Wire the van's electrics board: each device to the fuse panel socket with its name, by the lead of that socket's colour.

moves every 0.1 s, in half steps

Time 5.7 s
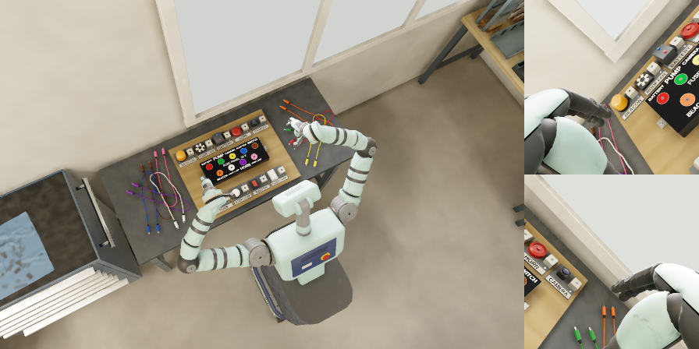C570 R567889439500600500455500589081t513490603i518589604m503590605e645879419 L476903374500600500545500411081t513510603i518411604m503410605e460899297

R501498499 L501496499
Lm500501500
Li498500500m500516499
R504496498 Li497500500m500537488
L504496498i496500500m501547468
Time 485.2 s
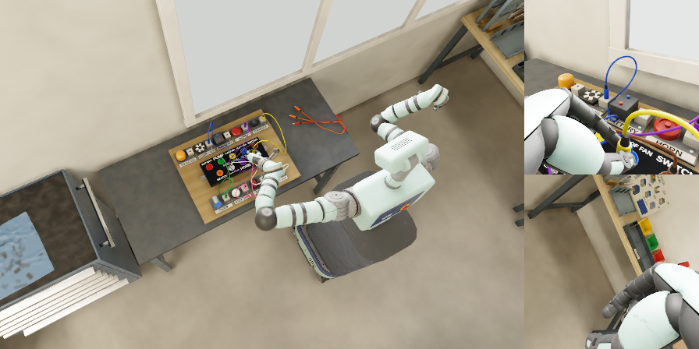C570 R746909490516597480579500561011t513523604i513555605m505537562e674917468 L521933434504572569600502492002t514471604i513451605m506462552e531871336

B528542500
B524536500
B517525500
B508512500
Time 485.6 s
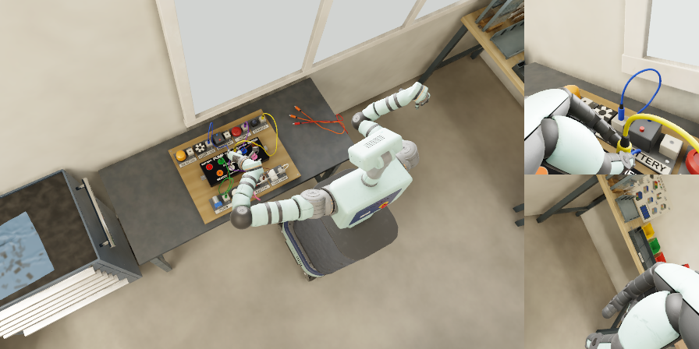C570 R727908490516597480579499561011t513523604i513555605m505537562e655917471 L502934435505572569600501492002t514471604i513451605m506462552e512871337

hold
hold
hold
hold
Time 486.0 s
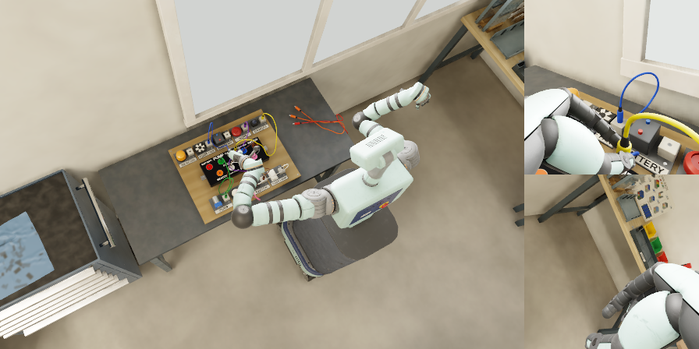C570 R728909491515597480579500561011t513523604i513555605m505537562e655917471 L503932435504572569600502492002t514471604i513451605m506462552e512871337

hold
hold
hold
Lt499491497
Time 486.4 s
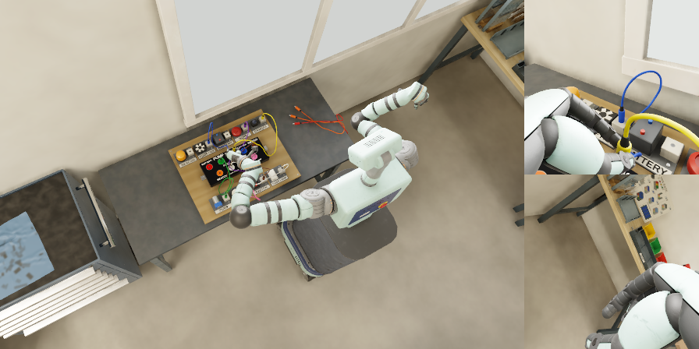C570 R726908491516597480579500561011t513523604i513555605m505537562e654917470 L501933436505572569600501492002t514471604i513451605m506462552e511871337

hold
hold
hold
hold
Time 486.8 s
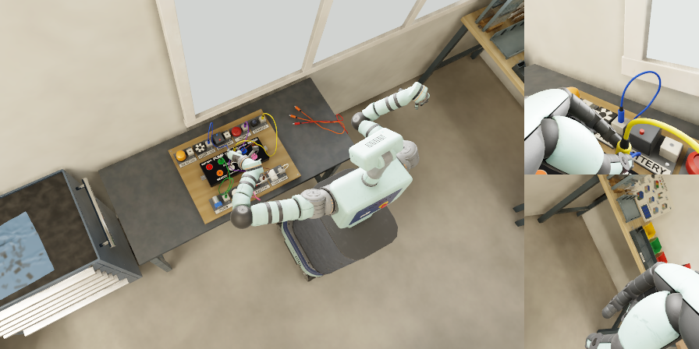C570 R726908491516597480579500561011t513523604i513555605m505537562e654917470 L502933435505572569600502492002t512471604i513451605m506462552e511871337

L497502500506500500500e498516493
L493506499510500501500e499534486
L491510498508502500500
L493514499506502500500e498526493
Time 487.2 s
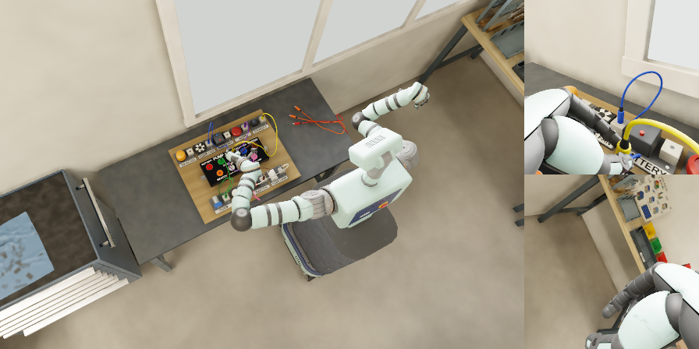C570 R726908491516597480579500561011t513523604i513555605m505537562e654917471 L500935436505569572600501491002t512471604i513451605m506462552e511875335

L497510500e500526497
L501508499e499518501
L504504498
hold
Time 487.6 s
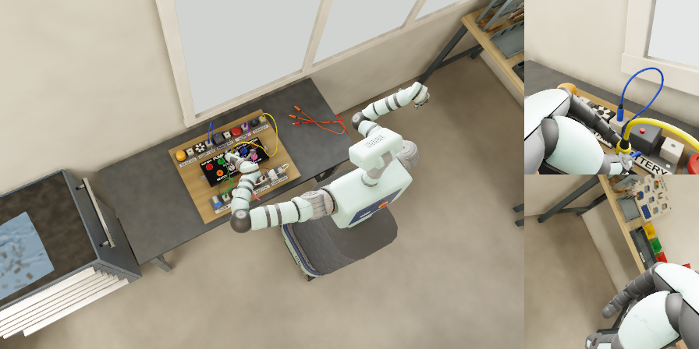C570 R726908491516597480579500561011t513523604i513555605m505537562e654917471 L499937436505568573600502491002t512471604i513451605m506462552e511878335

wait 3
L501496499
L500494497t502491497
hold
hold
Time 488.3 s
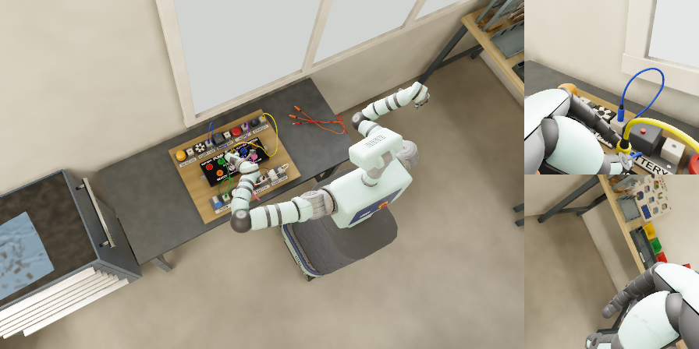C570 R726908491516597480579500561011t513523604i513555605m505537562e654917471 L499937436505568573600502491002t512471604i513451605m506462552e511878335

hold
L510500501501500499500
L519506503503500497500
L521514503503500497500e499532501
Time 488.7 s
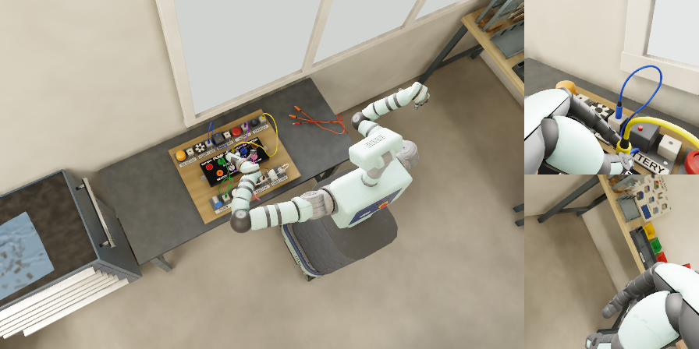C570 R726908491516597480579500561011t513523604i513555605m505537562e654917471 L501938436506567574600501491002t512471604i513451605m506462552e511879335

L520520505501500496500e499540501
L516526503501500496500e500542503
L509528502503500497500e501540501
L506526500503500497500e503534500
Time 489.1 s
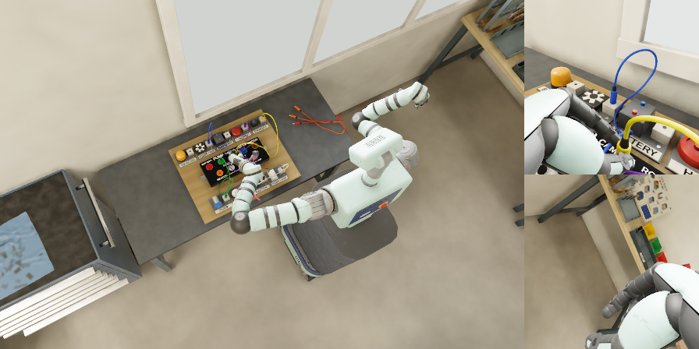C570 R726908491516597480579500561011t513523604i513555605m505537562e654917470 L504944437508566575600498491002t512471604i513451605m506462552e511888335

L504520498e503528500
L497508494e503516497
L491500492e503506494
L487496491e502500491
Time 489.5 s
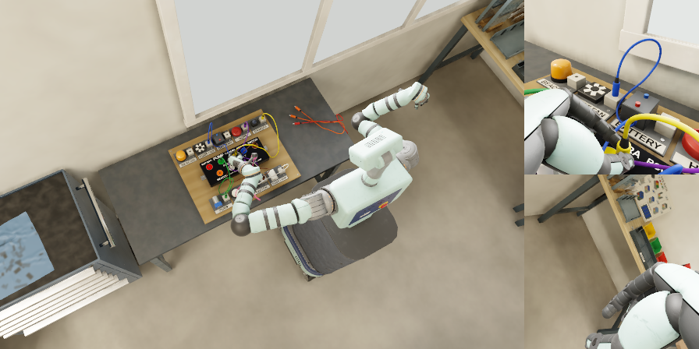C570 R726908491516597480579500561011t513523604i513555605m505537562e654917470 L503947436509565575600497491002t513471604i513451605m506462552e512891334

L484496488e504500490
L484498488e502498491
L485496489e502500491
L488496492e502502491
